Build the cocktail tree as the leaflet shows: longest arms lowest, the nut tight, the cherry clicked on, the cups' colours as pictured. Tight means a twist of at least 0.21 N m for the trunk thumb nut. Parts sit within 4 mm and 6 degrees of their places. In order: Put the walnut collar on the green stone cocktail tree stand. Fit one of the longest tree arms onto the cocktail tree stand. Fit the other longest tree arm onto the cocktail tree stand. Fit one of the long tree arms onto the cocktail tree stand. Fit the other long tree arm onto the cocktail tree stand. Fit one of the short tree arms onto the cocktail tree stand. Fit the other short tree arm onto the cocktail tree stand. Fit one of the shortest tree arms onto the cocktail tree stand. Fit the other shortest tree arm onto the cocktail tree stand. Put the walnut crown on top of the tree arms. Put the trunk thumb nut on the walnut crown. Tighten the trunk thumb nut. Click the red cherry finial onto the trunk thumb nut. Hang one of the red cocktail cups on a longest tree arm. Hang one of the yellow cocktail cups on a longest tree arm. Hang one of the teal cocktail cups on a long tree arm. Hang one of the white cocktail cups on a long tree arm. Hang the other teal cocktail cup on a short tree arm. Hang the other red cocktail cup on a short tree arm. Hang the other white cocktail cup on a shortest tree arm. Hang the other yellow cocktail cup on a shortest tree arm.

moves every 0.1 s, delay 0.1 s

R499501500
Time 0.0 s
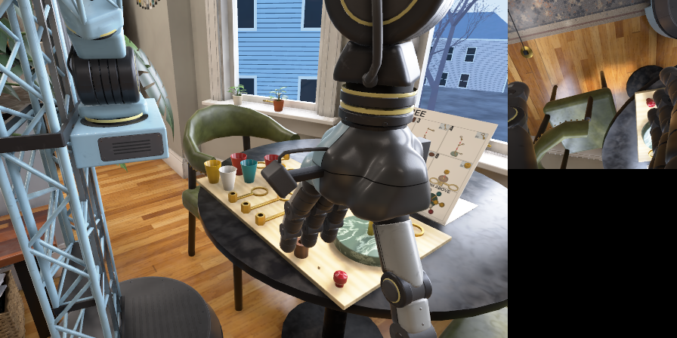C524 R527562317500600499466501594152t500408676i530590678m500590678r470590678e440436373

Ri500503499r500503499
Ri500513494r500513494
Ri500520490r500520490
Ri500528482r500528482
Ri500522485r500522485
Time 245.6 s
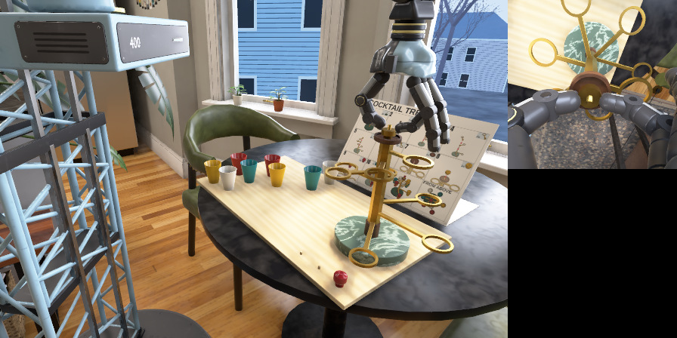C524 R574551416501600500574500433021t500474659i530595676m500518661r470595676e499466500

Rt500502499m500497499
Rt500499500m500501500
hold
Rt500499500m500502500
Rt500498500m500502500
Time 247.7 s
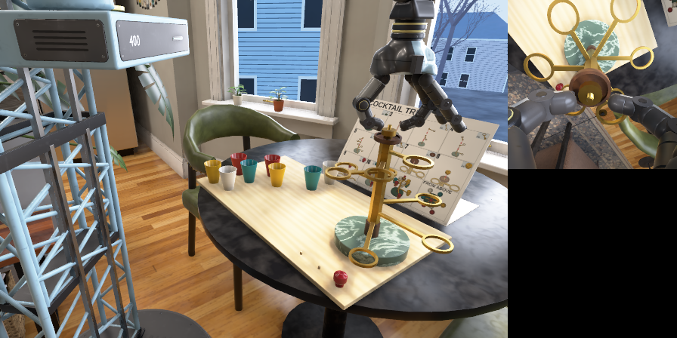C524 R574551416500600500598500518035t500470658i530624657m500528660r470625657e498466500

R499500499500459500500e495508504
R499500499501460500500
R498500498500460500500e495510505
R498499498500459500500
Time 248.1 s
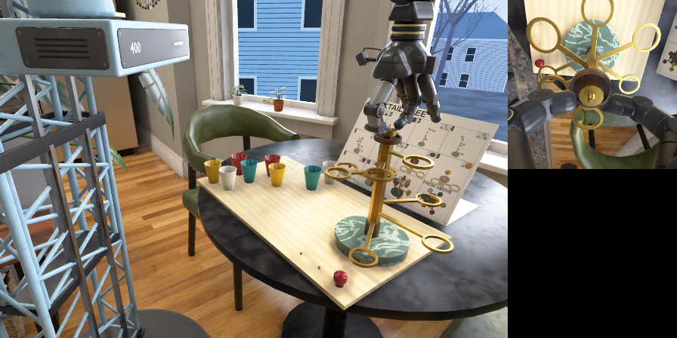C524 R574551416501600500576499565035t500470658i530624657m500528660r470625657e498466500

R498502499500459501500e494510506
R499502498500459500500
R499500498500459500500e495509504
R498499498500459500500
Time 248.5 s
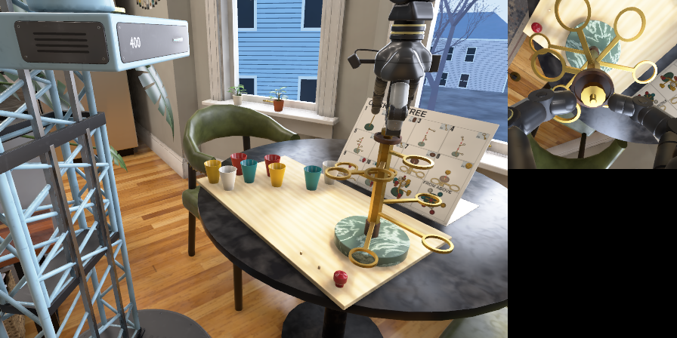C524 R574551416501600500516500599035t500470658i530624657m500528660r470625657e498466500

R498500498500459500500e495510505
R499499499500460500500
R498502498500460501500e494510506
R498502498500459500500
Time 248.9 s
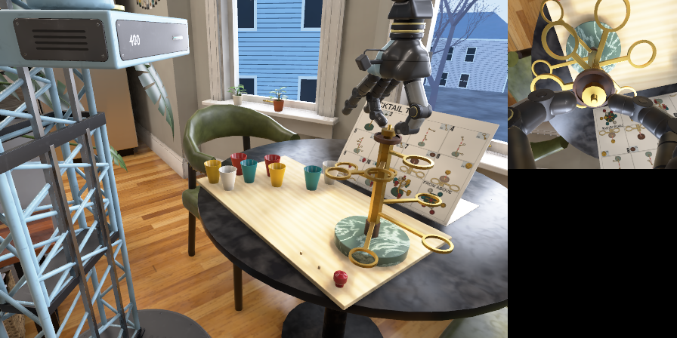C524 R574551416501600499463501593035t500470658i530624657m500528660r470625657e498466500

R499500498500459500500e496510503
R499499498500459500500
R499500498500459500500e495510505
R499500498500459500500
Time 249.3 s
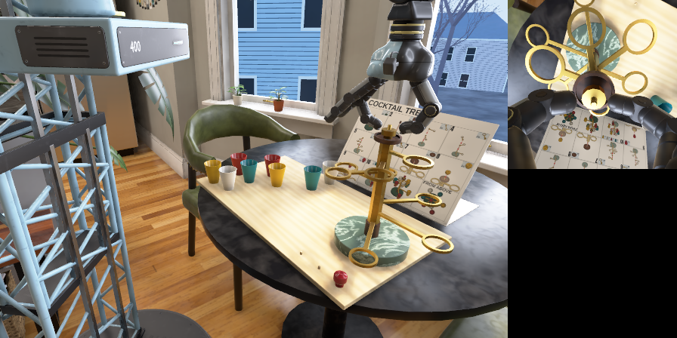C524 R574551416501600499416501554035t500470658i530624657m500528660r470625657e498467500

R498502498500460500500e495510504
R498502498501460500500
R499499498500459500500e496509504
R499498497500459500500
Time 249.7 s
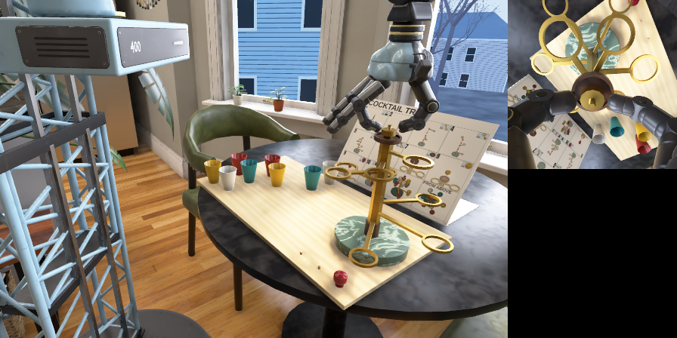C524 R574551416501600500400501496035t500470658i530624657m500528660r470625657e498467500

R499501498500459501500e495512505
R499502498500459500500
R499501498500459500500
R498500498500460500500e495508504
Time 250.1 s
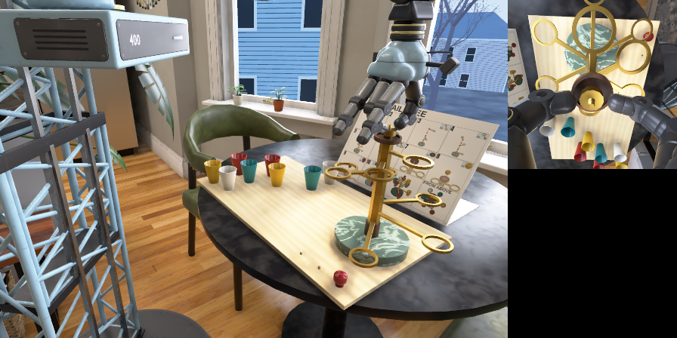C524 R574551415501600499426500433035t500470658i530624657m500528660r470625657e498468500

R499500497500460500500
R500500498501459500500e496510504
R500499499501459500500
R499501498500459500500
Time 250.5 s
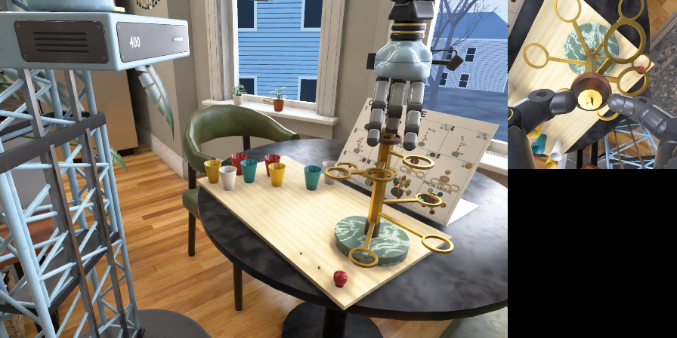C524 R574551415501600500471500404035t500470658i530624657m500528660r470625657e498469500

R499501498500459500500e495510505
R499500498500459500500
R499500498500469500500
R499500498500485500500
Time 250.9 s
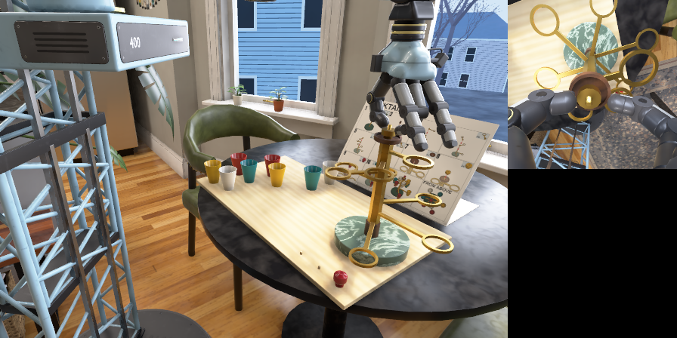C524 R574551415501600500531499405035t500470658i530624657m500528660r470625657e498469500

hold
hold
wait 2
Rt500503500m500496500
Rt500505500m500495500
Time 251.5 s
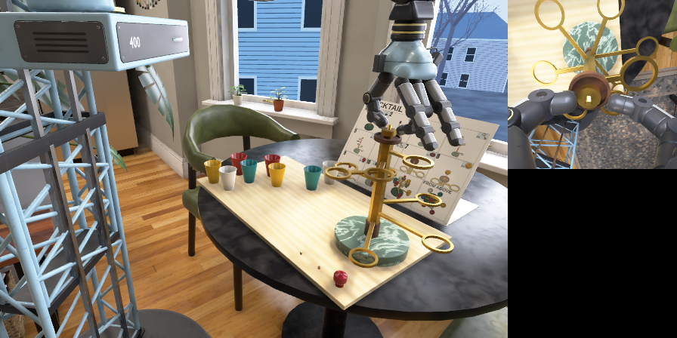C524 R574551415501600500537499407035t500470658i530624657m500528660r470625657e498469500

Rm500495500
Rt500501500m500495500
Rt500498500m500495500
Rm500495500
